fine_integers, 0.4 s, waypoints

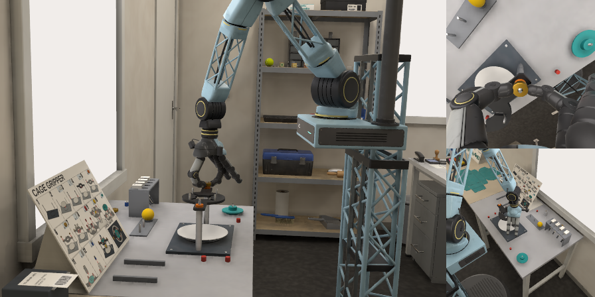R 515 78 156, 1 -1 -100, -76 -66 0, 22, tips 0 -24 157, 30 127 155, 0 21 159, -30 125 157. Base. Camera 516 1873 574, -3 -99 -15, -100 2 3
51470,7836,15618,28543,-13029,227,2225,0,-2437,15718,3034,12656,15514,0,2117,15947,-3034,12496,15679,0,0,0

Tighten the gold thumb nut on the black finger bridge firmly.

51568,7859,15695,27010,-15965,196,614,0,-895,14945,3034,12598,15585,0,-406,14480,-3034,12488,15689,-3,0,4
